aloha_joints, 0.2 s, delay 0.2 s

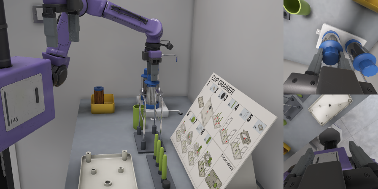R joints 157 22 73 79 29 -147 119, 350 -78 1174, 0 0 -100, 0 -100 0, 94. L joints 167 9 -31 96 22 -80 -151, 432 476 941, 0 0 -100, -60 80 0, 41. Torso joints 563. Base. Camera 813 -777 1296, -31 90 -32, 94 33 2
[2.913, 0.162, -0.535, 1.679, 0.377, -1.403, -2.643, 0.43, 2.746, 0.387, 1.277, 1.380, 0.504, -2.566, 2.078, 1.00, 0.563, 0.000, 0.000, 0.000]

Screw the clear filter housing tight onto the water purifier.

[2.936, 0.192, -0.511, 1.683, 0.331, -1.404, -2.817, 0.01, 2.748, 0.386, 1.276, 1.378, 0.508, -2.569, 2.079, 1.00, 0.562, 0.000, 0.000, 0.000]
